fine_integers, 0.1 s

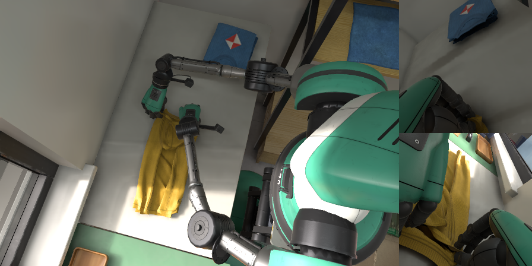R 513 -241 36, 2 5 -100, 21 98 5, 0, tips 17 37 125, 25 52 126, 5 51 126, -12 47 122, -28 49 109. L 372 -240 37, 0 0 -100, -19 98 0, 0, tips 14 -36 124, 21 -50 126, 3 -45 125, -12 -47 121, -27 -49 109. Base. Camera 247 195 1199, 8 -32 -94, -97 -24 0
51283,-24121,3650,3363,31090,780,0,1709,3733,12468,2478,5189,12555,534,5061,12628,-1220,4708,12157,-2757,4888,10900,37151,-24021,3701,3049,-31243,-10,0,1430,-3563,12392,2065,-5024,12560,273,-4523,12465,-1222,-4663,12144,-2746,-4876,10934,0,0,0

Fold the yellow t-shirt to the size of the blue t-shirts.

51261,-23626,5013,3375,31174,737,0,1934,6897,10944,1982,3686,11838,521,3977,12094,-1219,4771,12162,-2772,4910,10898,37142,-23528,4967,2975,-31240,42,0,1864,-6566,11077,1902,-3093,11613,469,-3814,12058,-1222,-4667,12147,-2703,-4928,10929,-13,0,-1
